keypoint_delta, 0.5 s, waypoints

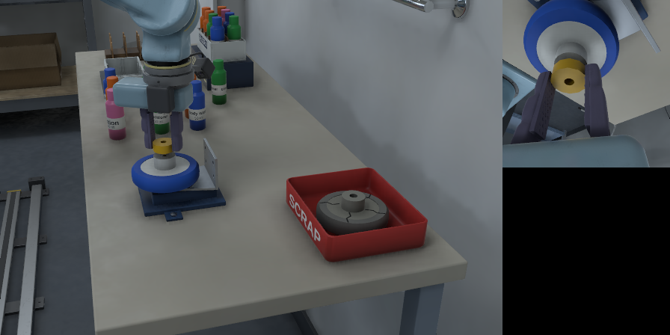R -114 338 789, 0 100 0, 97 0 -25, 30. Camera 435, 0 43 90, 100 0 0

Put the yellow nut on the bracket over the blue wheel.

R491500489540500506459500494
